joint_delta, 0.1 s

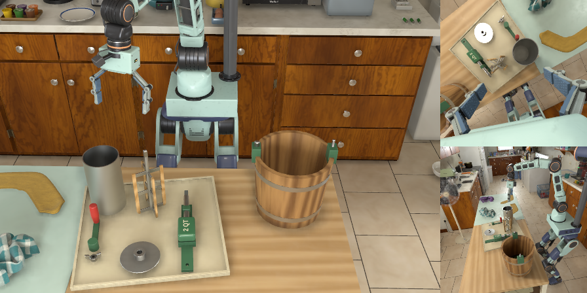R joints 2 9 -22 91 3 74 -8, 468 -176 363, 10 -6 -99, -28 -96 3, 138. Torso joints 338. Base. Camera 1650 133 1117, -80 -2 -60, -2 100 0

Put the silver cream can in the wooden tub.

R517509484556508398538500 B500500500
